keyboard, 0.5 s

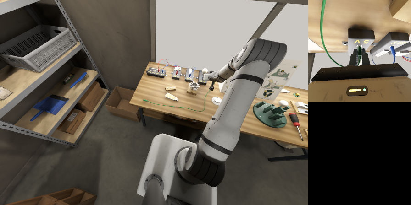R 443 651 668, -1 73 68, -100 -2 1, 11. Base. Camera 708, 0 85 53, 100 0 0

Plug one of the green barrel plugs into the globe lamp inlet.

> a1 r3 w1 x11
